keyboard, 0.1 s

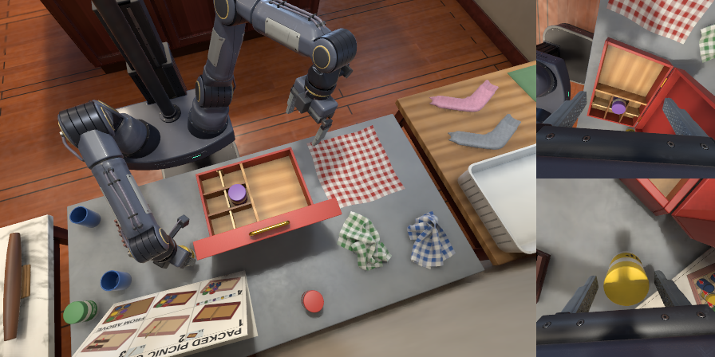R -287 860 97, 1 100 0, 89 0 -46, 80. L 84 619 408, -17 98 -12, 54 0 -84, 110. Base. Camera 1730, -2 93 38, 100 2 0

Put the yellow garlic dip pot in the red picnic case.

R> x29
